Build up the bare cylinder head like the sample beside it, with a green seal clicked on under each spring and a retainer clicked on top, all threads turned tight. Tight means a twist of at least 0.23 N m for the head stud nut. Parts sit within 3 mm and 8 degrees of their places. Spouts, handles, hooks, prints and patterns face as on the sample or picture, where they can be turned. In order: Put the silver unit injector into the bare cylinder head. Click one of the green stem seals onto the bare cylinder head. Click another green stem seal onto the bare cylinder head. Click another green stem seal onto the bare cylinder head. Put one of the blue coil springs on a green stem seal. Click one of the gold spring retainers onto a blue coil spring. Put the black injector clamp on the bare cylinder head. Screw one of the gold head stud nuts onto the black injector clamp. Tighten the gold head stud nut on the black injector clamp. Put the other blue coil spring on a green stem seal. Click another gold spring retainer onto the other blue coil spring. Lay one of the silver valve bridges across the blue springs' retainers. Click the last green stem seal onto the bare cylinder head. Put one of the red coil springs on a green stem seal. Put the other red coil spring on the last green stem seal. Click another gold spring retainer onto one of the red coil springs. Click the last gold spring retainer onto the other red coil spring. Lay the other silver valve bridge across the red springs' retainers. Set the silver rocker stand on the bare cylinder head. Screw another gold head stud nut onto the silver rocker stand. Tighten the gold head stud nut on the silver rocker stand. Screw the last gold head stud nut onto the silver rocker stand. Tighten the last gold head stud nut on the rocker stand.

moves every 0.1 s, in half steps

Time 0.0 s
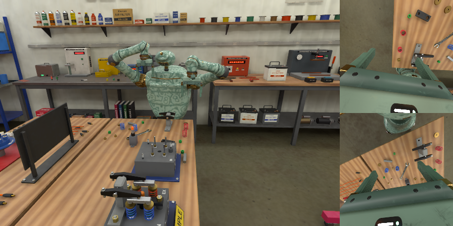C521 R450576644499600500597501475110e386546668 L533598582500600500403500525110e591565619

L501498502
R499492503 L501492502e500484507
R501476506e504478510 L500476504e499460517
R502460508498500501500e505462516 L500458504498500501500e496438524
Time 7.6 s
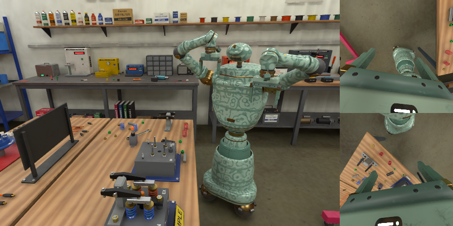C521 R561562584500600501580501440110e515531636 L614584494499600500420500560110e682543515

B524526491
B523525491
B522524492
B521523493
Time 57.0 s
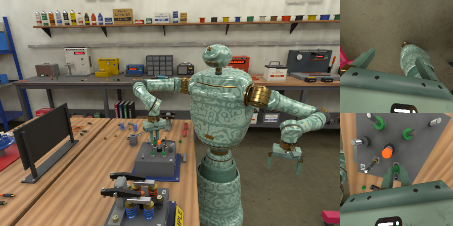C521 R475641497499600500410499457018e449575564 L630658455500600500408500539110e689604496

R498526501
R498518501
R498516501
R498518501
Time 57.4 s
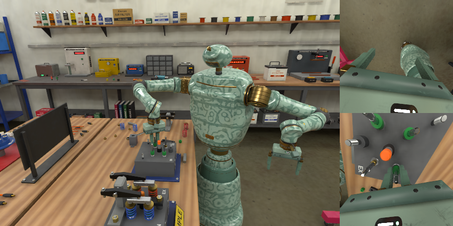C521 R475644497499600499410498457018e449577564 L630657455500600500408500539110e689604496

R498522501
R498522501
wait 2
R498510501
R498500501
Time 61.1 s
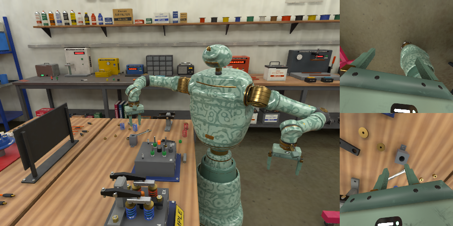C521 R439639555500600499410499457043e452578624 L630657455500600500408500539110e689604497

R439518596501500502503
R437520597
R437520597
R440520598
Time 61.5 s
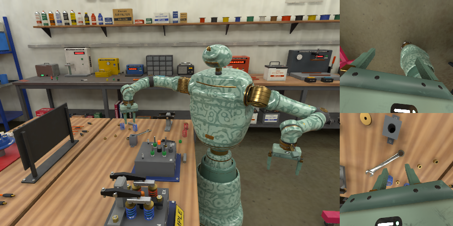C521 R426643575500600499410499457046e461582638 L630657455500600500408500539110e689604497

R440522598500500500505e534516536
R439522596e526514527
R438524594501502502503e521514520
R440526593
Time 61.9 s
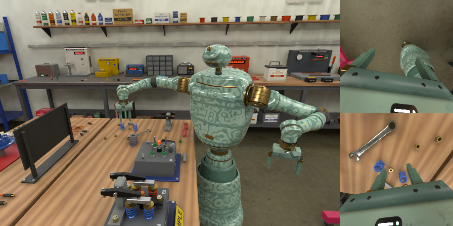C521 R414648595500600499410500457054e467585644 L630657455500600500408500539110e689604497

R445526590
R455524572
R466520551
R478514530
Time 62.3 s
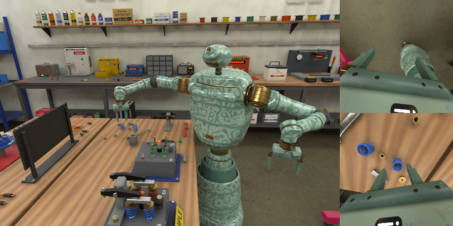C521 R405653609500600499410499457054e468585645 L630657455500600500408500539110e689604496

R489510513
R496508505500500500500
hold
hold
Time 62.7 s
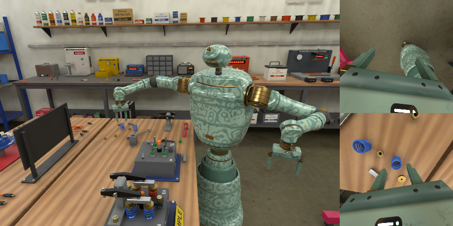C521 R404654610500600499410500457054e467585645 L630657455500600500408500539110e689604496

R502500499
hold
R500504500500500500493
R501516497
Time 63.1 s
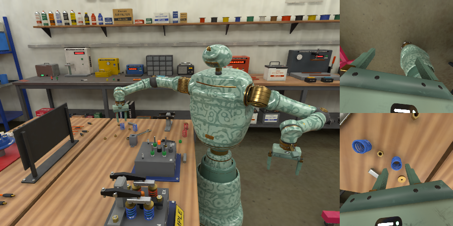C521 R404655610500600499410499457047e467585645 L630657455500600500408500539110e689604496

R501530497502498499496
R501532497
R501526497
R502514499
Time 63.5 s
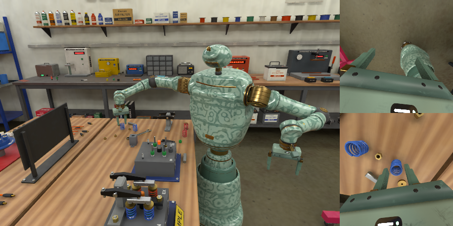C521 R405661609500600500410500456043e466585643 L630657455500600500408500539110e689604496

hold
hold
R500498500500500500460
R500498500500500500460
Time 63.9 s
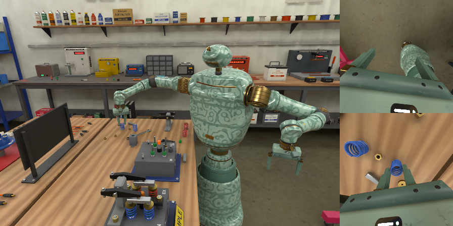C521 R405661609500600500410500457033e465585643 L630657455500600500408500539110e689604496

R500500500500500500467
hold
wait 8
R505484490
R513468476
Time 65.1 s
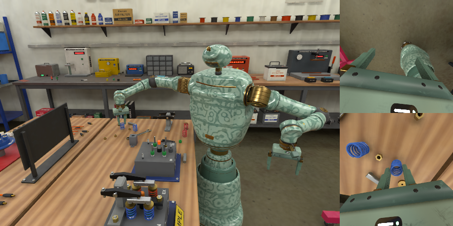C521 R405659608500600500410500457033e466585643 L630657455500600500408500539110e689604496

R528456450e508504505
R540454427
R546454411
R552458405
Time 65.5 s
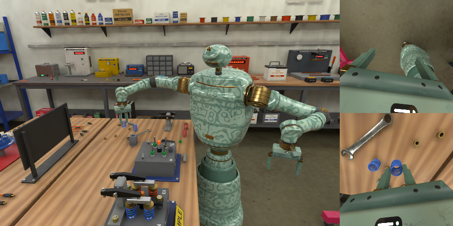C521 R413650592500600500410500457033e465585643 L630657455500600500408500539110e689604496

R553460402
R552462400
R553464399
R553466399
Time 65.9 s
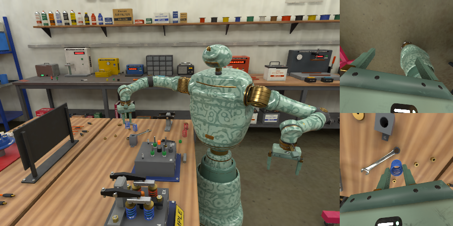C521 R424642572500600500410500457033e460582637 L630657455500600500408500539110e689604496

R554466401
R553466399
R553468399e463472429
R553470399e465464423
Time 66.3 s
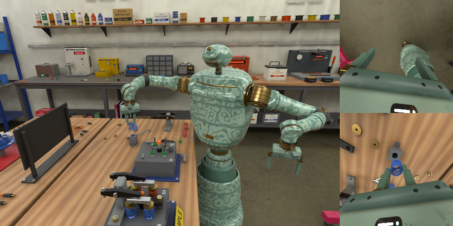C521 R435636550500600501410500457033e452578623 L630657455500600500408500539110e689604496

R553470399e471466417
R553470399
R555470398
R553470399
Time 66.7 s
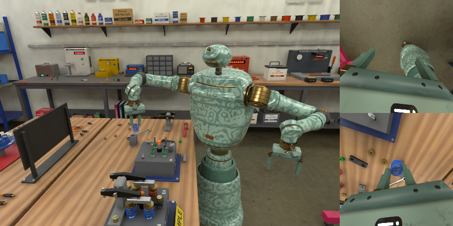C521 R446630529499600501410500457033e446571605 L630657455500600500408500539110e689604496

R553472399
R553472399
R553474399
R555474398
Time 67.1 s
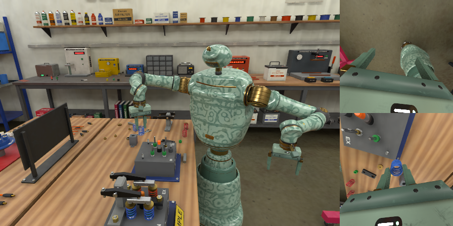C521 R457624508499600501410500457033e446567583 L630657455501600500408500539110e689604496

R555476398
R553476399
R551478399
R550480401
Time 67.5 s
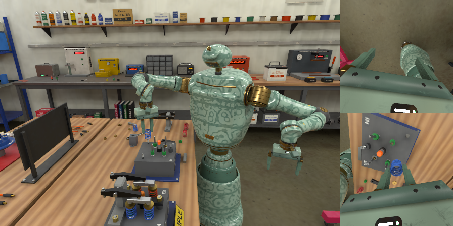C521 R468620487499600501410500457033e452564560 L630657455501600500408500539110e689604496

R543486417
R532492438
R516502465497500499500
R506508487
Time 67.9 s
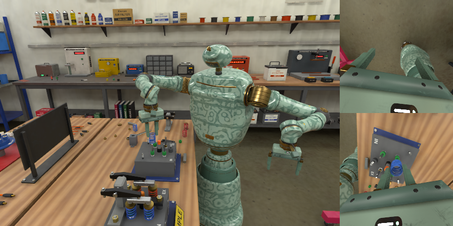C521 R474619476499600500410499457033e459563547 L630658455500600500408500539110e689604496

R499510498
R498506501
hold
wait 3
R498500501
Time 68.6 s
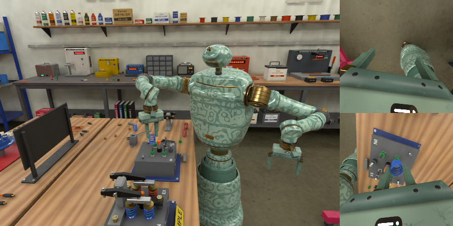C521 R474620475499600499410499457033e459565547 L630657455500600500408500539110e689604496

R497504502
R497520502
R497540502
R498556501501500502500
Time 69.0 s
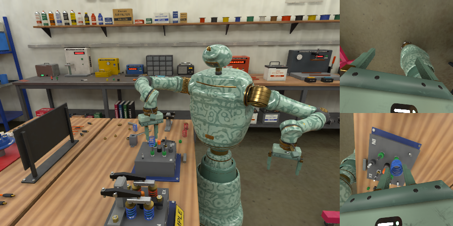C521 R473625476499600499410499457033e458567547 L630657455500600500408500539110e689604496

R500560500
R500550500
R498536501
R499522503
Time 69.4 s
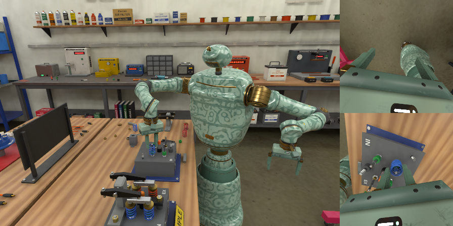C521 R473636475499600500410499457033e458573546 L630657455500600500408500539110e689604496

R501514502
hold
hold
hold
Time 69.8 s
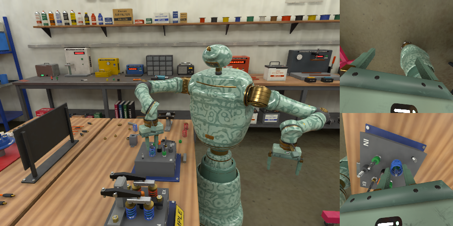C521 R473637476499600500410499457033e458574546 L630658455500600500408500539110e689604496

R500498500500500500510
R500498500500500500509
hold
hold
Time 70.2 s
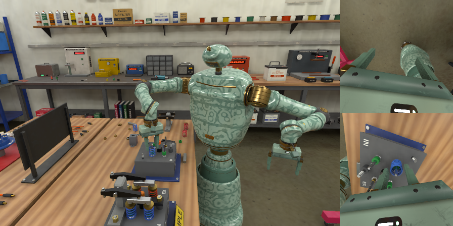C521 R473637476499600500410499457042e458574546 L630658455500600500408500539110e689604496

R501494502
R501464502
R495436508
R470446532
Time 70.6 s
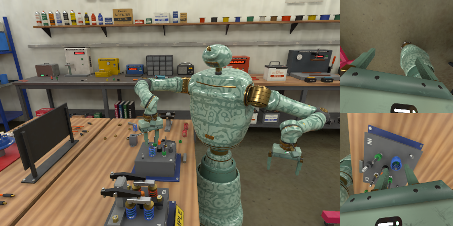C521 R473631476499600500410499457042e458570547 L630658455500600500408500539110e689604496

R443476560
R429500583
R430508592500500500503
R435514596
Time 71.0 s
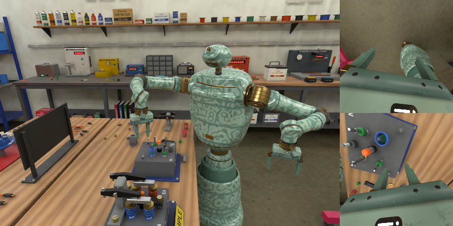C521 R458629494499600499410499457045e450568563 L630657455500600500408500539110e689604496

R438516599
R438518599
R441518599
R441518599
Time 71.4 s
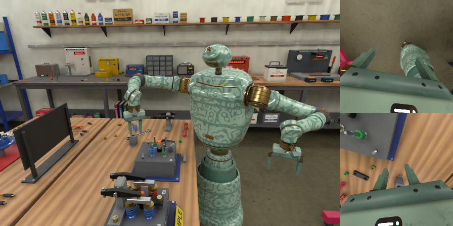C521 R446633514499600499410499457045e445571584 L630657455500600500408500539110e689604497

R442518601
R444518600
R445520602500500500503
R445520602
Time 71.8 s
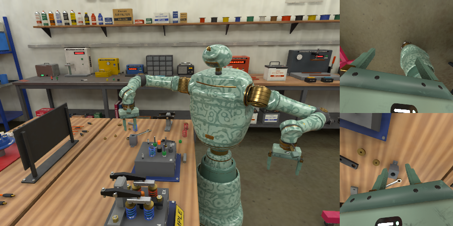C521 R434637535500600499410499457048e446574605 L630658455500600500408500539110e689604497

R445520602
R447520601
R448522602
R449522604
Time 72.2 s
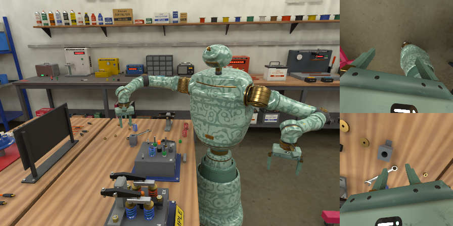C521 R423641556500600499410500456048e451578622 L630657455500600500408500539110e689604497

R448522602501500502503
R449524601
R449524601
R450522603
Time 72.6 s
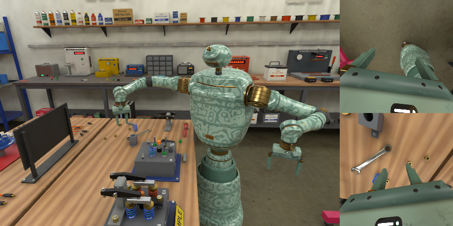C521 R414646575500600499410499456051e458581633 L630657455500600500408500539110e689604497

R453524604
R455526603
R456528604503502501503
R456528604e516510514
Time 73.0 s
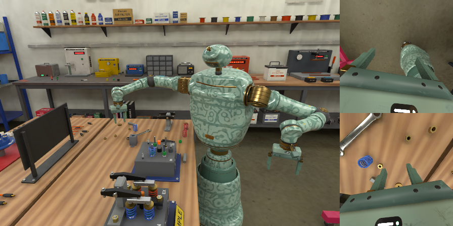C521 R404651597500600500410500457054e462583640 L630657455500600500408500539110e689604497

R459528605500500500500e511510510
R462530603e506508506
R467532600e502504499
R475530586
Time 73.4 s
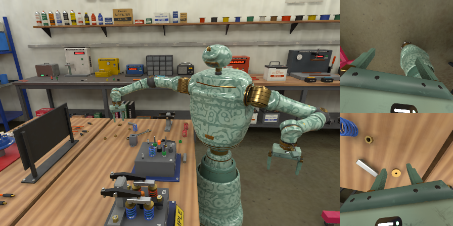C521 R396659621500600499410500457054e463585641 L630657455500600500408500539110e689604497

R484524562
R492518537
R497512518
R500508507
